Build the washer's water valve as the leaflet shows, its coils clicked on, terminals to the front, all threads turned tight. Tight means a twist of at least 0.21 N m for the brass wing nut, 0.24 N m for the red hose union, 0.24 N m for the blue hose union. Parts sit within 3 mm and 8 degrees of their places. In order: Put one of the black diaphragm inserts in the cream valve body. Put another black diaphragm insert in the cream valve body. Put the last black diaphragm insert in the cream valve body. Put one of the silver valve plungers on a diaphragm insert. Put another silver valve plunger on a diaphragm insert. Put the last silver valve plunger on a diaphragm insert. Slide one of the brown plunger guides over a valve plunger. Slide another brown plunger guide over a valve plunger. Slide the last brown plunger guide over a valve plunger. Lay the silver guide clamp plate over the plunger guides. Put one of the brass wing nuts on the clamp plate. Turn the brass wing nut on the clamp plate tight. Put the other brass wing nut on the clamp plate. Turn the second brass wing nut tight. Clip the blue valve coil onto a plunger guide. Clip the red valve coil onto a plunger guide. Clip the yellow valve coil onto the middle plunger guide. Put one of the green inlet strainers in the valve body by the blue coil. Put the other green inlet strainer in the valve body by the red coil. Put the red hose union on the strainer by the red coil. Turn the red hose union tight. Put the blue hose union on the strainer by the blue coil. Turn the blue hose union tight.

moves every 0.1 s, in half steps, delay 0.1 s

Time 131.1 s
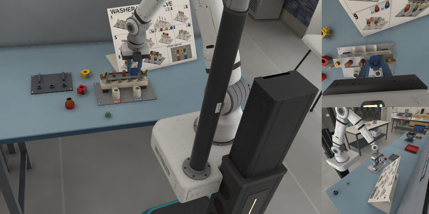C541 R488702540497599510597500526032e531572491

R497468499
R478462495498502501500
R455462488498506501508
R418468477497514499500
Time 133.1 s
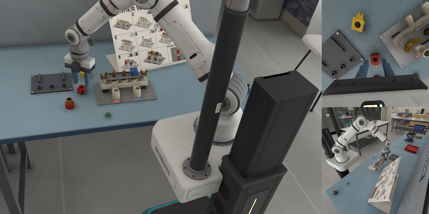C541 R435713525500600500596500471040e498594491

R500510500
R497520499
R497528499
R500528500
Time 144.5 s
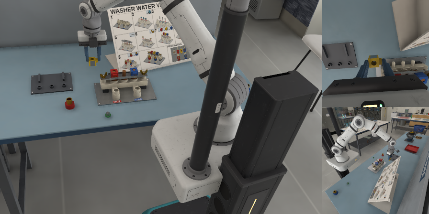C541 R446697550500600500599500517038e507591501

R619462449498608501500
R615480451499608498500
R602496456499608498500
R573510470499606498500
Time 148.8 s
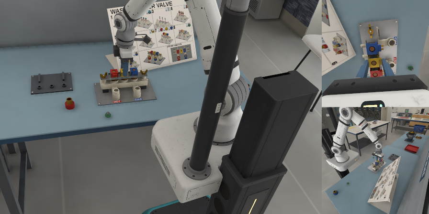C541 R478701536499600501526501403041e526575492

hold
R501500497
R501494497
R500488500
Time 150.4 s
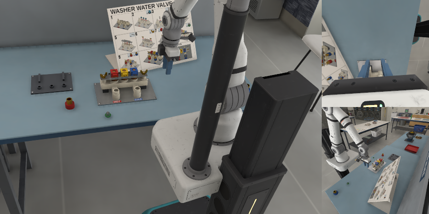C541 R526697537499600500532501405032e550565486

R640526503501492497500
R640528503501492497500
R639532504501494497500
R636536504501494497500
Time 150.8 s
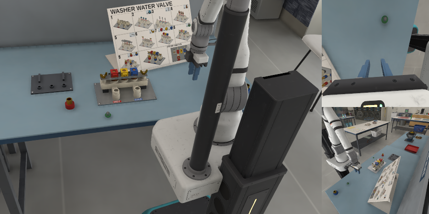C541 R555703537499600500537500407032e560564488

R627538504501494497500
R613538504499494498500
R582534504499494498500
R553528503501496497500
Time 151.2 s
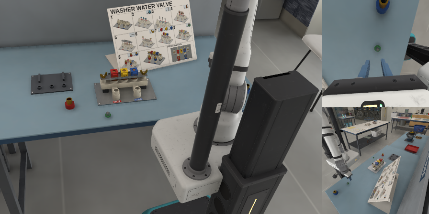C541 R581711538499600500541500409032e573568498

R526520500501496497500
R512512500
R503508501
hold
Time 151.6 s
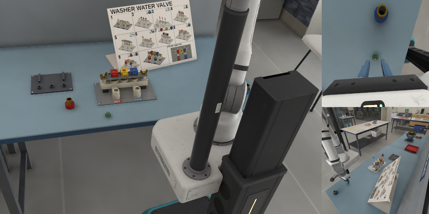C541 R584714538500600500542500409032e576570501

hold
hold
hold
R503510501
R504520502
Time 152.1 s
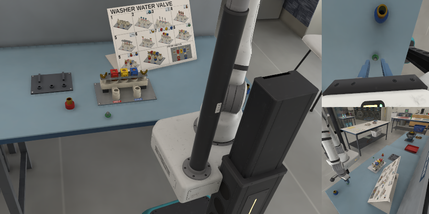C541 R584714538500600500542500409032e576570501

R504530502
R501530502
R500524500
R500512500
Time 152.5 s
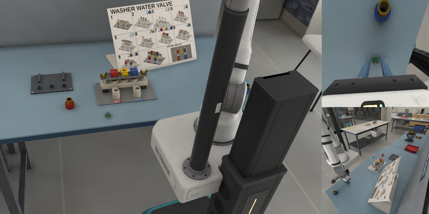C541 R585721538500600500542500409032e577574508

R500506500
hold
hold
R500498500500500500468
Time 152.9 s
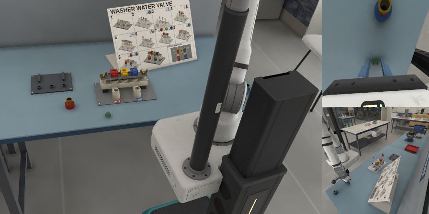C541 R585722539500600500542500409032e578574509

hold
hold
hold
hold
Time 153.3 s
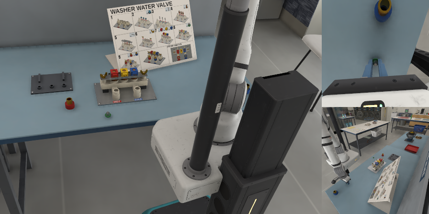C541 R585721539500600500542500409013e578574509

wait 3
R499494498
R496488498
R484478496500496500500
R464472494500490500500
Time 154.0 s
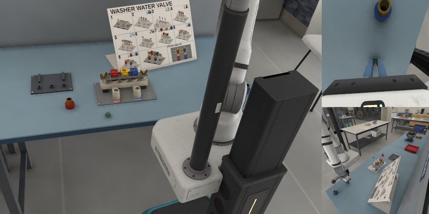C541 R584720538500600500543500409013e576573506

R425466489500478500500
R394466483500468500500
R373468479500458500500
R364472477499450503500
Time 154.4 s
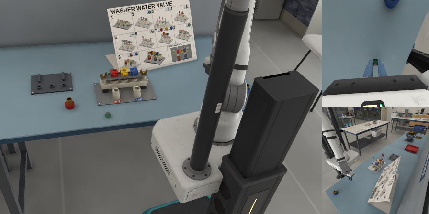C541 R571714536501600500555500416013e568569500

R362474477499442503500
R362478477499438503500
R360480478499438503500
R360482478498438501500
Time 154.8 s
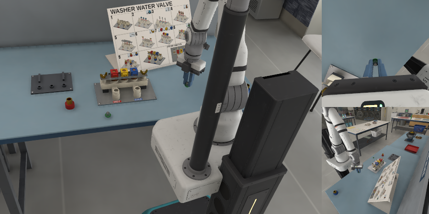C541 R543708532501600501583500444013e554566492

R358486479498438501500
R359490481499438503500
R366496481499440503500
R381500481499444503500
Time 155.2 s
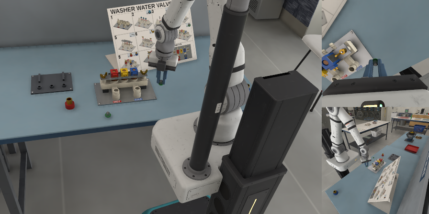C541 R510705527501600500599499489013e539568488

R410506487498452501500
R443510491498460501500
R470512497499472503500
R487510498501484502500
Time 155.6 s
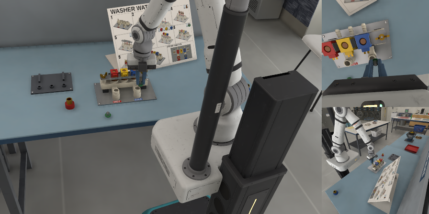C541 R495706525501600500598499519013e532570488

hold
R499504498500498500500
hold
hold
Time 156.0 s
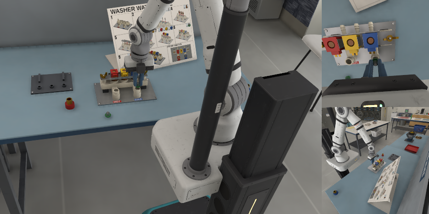C541 R493708524500600500597500526013e531571489

hold
R498502501
R498506501
R498510501
R500514500
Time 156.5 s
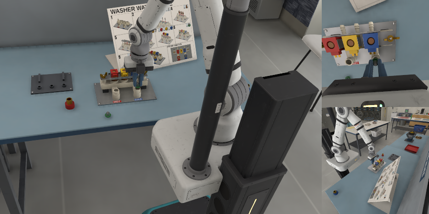C541 R493708524500600500597500526013e530571489

R500512500
R500510500
R500506500
R500504500
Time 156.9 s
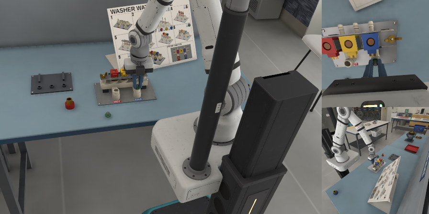C541 R493711525500600500597500526013e528573491

hold
hold
R500502500500500500510
hold
hold
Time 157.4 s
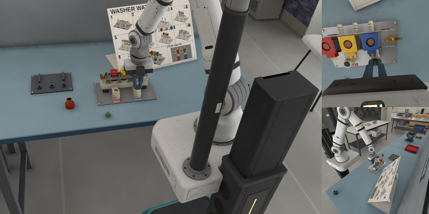C541 R493711525500600500597500526019e528573491

hold
R500492500
R500476500
R497462495
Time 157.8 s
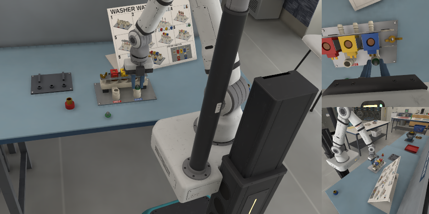C541 R493710525500600500597500526023e529573491

R490458483
R471466459500498500509
R448480434
R431500411
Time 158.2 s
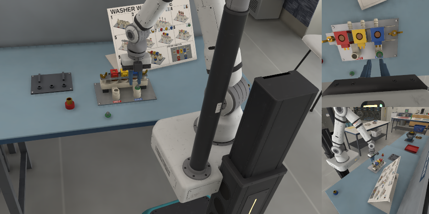C541 R489703519500600500596500527023e532569485

R422518400
R423530401
R430538409
R447540429
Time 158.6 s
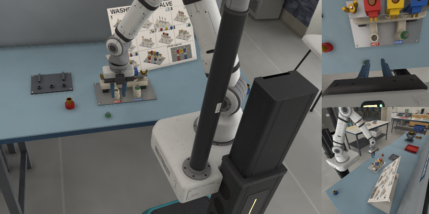C541 R473707499500600501596500527032e523571477

R466534455
R481526476
R493518488
R498510497
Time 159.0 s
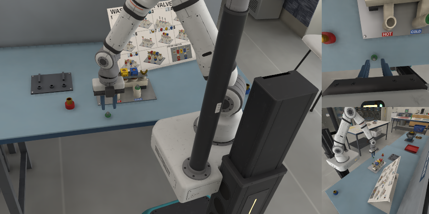C541 R467713490500600500596500527032e514575474

R500504500
hold
R500500500
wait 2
R497510499
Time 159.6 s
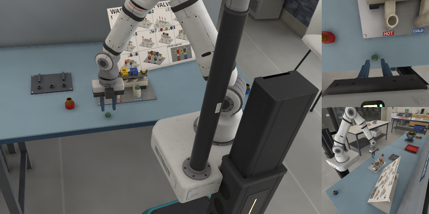C541 R466714490500600500596500527032e513576474

R496520500
R496530500
R498530501
R500522500
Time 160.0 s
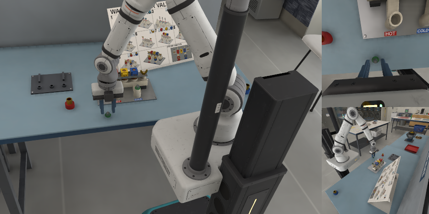C541 R466720490500600500596500527032e509579475

R500512500
R500506500
hold
hold
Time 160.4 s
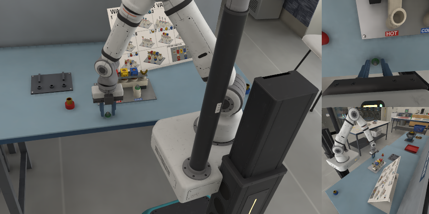C541 R466721490500600500596500527032e507580476

R500498500500500500468
hold
hold
hold
hold
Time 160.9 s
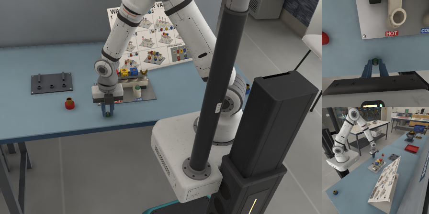C541 R466721490500600500596500527014e507580476

hold
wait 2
R500494500
R501486502
R503476512
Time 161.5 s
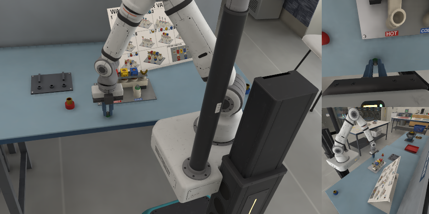C541 R466720491500600500596500527013e508579475

R506468529
R510456559
R515448587
R520452598
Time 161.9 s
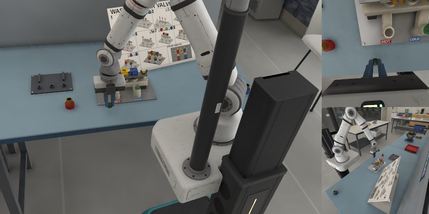C541 R467713499500600500596500527013e513576477

R520466593
R513482572
R508496547
R503506524
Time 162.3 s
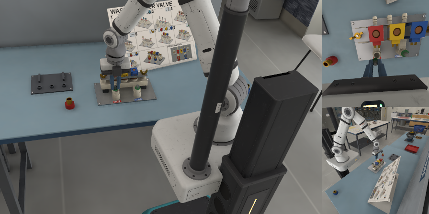C541 R471707516500600500596500527013e520575484

R501508509
R501506502
hold
hold
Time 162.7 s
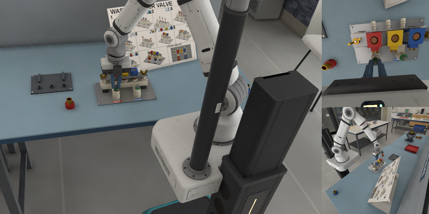C541 R471708518500600500596500527013e519576486

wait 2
R499502503
R500504504
R501508502
R500510500
R500510500
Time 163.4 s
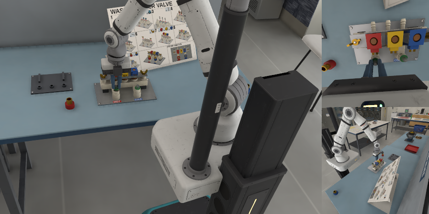C541 R471709519500600500596500527013e519576487

R500510500
hold
R500504500
R500502500
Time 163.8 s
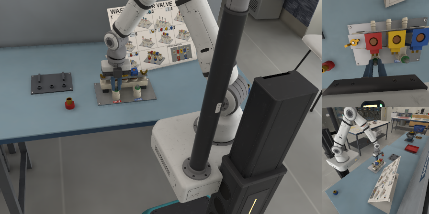C541 R471711519500600500596500527013e518577488

hold
hold
R500500500500500500510
hold
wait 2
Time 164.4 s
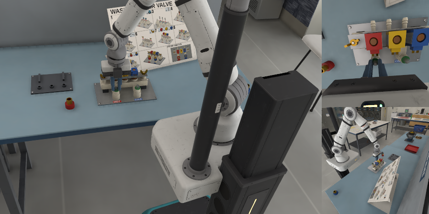C541 R471711519500600500596500527019e517577488

R500492500
R500476500
R492462495500492500500
R475458490500480500500
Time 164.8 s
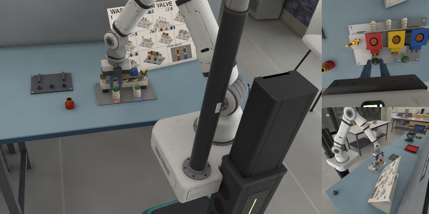C541 R471708519500600500596500527023e520575486

R445468480499456498517
R411480465500428500500
R387492454500406500500
R374502448500396500500
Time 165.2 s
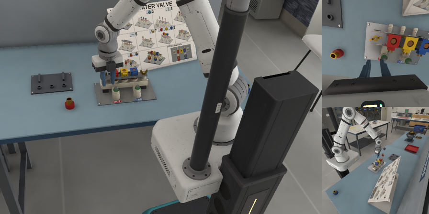C541 R457702513500600500579500561035e514578482

R378514450500392500500
R387524454500390500500
R410526464500392500500
R440526475499398503500
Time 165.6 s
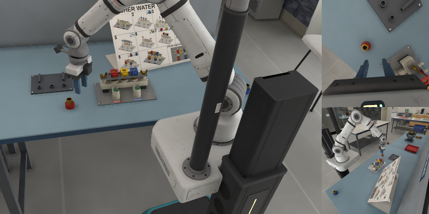C541 R436705505501600500523500597040e502585479

R469520488499414503500
R488514496499440503500
R495508499500466500500
R500506500500486500500
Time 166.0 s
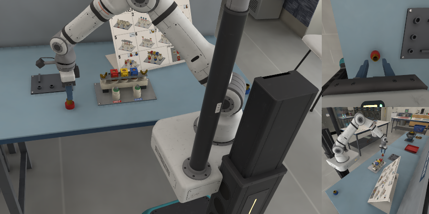C541 R427709501500600500461500592040e495591478

R500502500
hold
hold
hold
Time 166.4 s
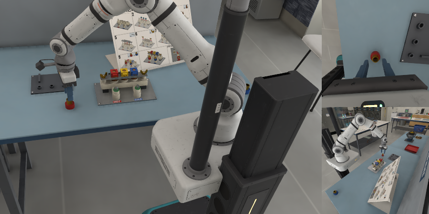C541 R427710501500600500457500590040e495591479

R500510500
R500522500
R500532500
R500532500
R500524500
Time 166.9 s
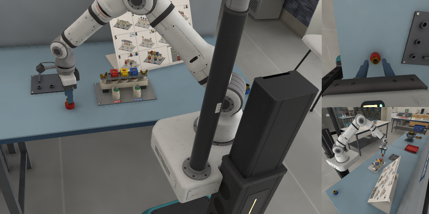C541 R427714501500600500458500591040e494593479

R500514500
hold
hold
R500500500500500500460
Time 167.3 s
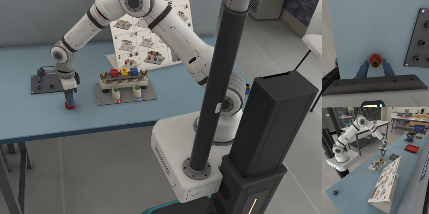C541 R427717501500600500458500591040e492595479

hold
hold
hold
hold
hold
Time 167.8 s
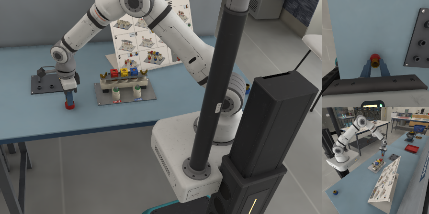C541 R427717501500600500458500591021e492595480

hold
hold
R500494500
R503486501500496500500
R515474505500482500500
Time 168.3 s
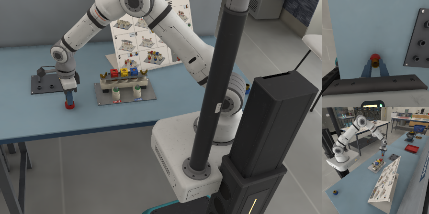C541 R427716501500600500457500590020e493595479

R533464512500462500500
R565452526500432500500
R594444539500406500500
R615446547500392500500
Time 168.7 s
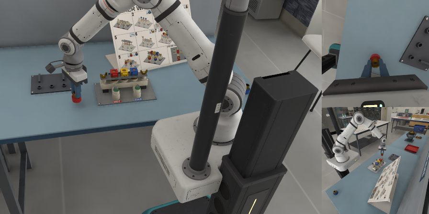C541 R436709505500600500428500570020e499588480

R624452549502388499500
R621462548502386499500
R610472543502386499500
R585488532502388499500
